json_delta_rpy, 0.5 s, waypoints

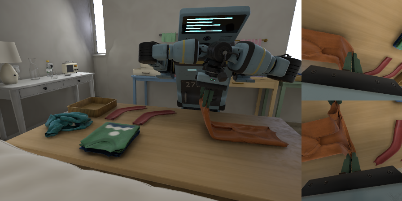R 403 14 151, 12 -14 -98, 7 -99 15, 4. L 543 29 151, -5 -14 -99, 8 -99 13, 4. Base. Camera 1246 16 354, -92 -29 -27, -30 95 0

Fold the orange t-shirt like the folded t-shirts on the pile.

{"right": {"position": {"x": -0.4, "y": 2.0, "z": -0.3}, "rotation": {"roll": 0.4, "pitch": 0.2, "yaw": 0.0}, "grip": 0.05}, "left": {"position": {"x": 0.2, "y": 1.5, "z": -0.1}, "rotation": {"roll": -0.2, "pitch": 0.0, "yaw": 0.0}, "grip": 0.00}, "base": {"forward": -4.5, "left": 59.1, "turn_left": 0.1}}
